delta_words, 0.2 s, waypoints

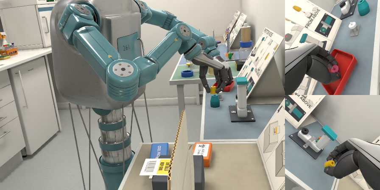R 213 314 1028, 0 100 0, 98 0 -17, 14, tips 16 31 124, 24 60 125, 6 60 125. L 350 425 1466, 0 100 0, -62 0 79, 18, tips 15 -30 124, 24 -63 125, 6 -63 125. Base. Camera 450, -3 29 96, 99 11 0

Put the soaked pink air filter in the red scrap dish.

R close 14t500512497i499493498m500494497 L down 1 tipaway 0 close 15t500496499i500503499m500502499 B500500500
